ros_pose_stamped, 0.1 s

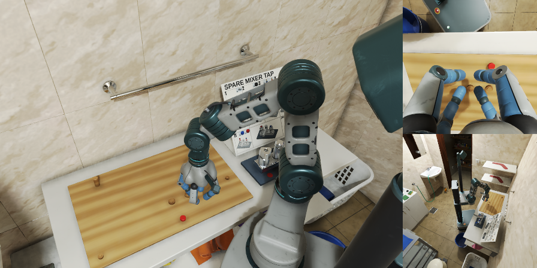R 341 -84 102, -1 -1 -100, 98 21 -1, 31, tips 0 -25 158, 24 0 157, 0 25 158, -25 0 158. Base. Camera 55 463 916, 34 -66 -67, -88 -47 2
pose: {position: {x: 0.3407, y: -0.0839, z: 0.1018}, orientation: {x: 0.627, y: 0.779, z: -0.005, w: 0.000}}
gripper: {position: 0.0307}
thumb: {thumb_x: 0.0000, thumb_y: -0.0248, thumb_z: 0.1577}
index: {index_x: 0.0242, index_y: 0.0000, index_z: 0.1575}
middle: {middle_x: 0.0000, middle_y: 0.0250, middle_z: 0.1579}
ring: {ring_x: -0.0246, ring_y: 0.0000, ring_z: 0.1577}
base: {forward: 0.0000, left: 0.0000, turn_left: 0.000}

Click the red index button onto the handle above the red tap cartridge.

pose: {position: {x: 0.3601, y: -0.0446, z: 0.0901}, orientation: {x: 0.626, y: 0.780, z: -0.001, w: 0.000}}
gripper: {position: 0.0309}
thumb: {thumb_x: 0.0000, thumb_y: -0.0250, thumb_z: 0.1578}
index: {index_x: 0.0247, index_y: 0.0000, index_z: 0.1575}
ring: {ring_x: -0.0247, ring_y: 0.0000, ring_z: 0.1576}
base: {forward: 0.0001, left: -0.0001, turn_left: 0.000}
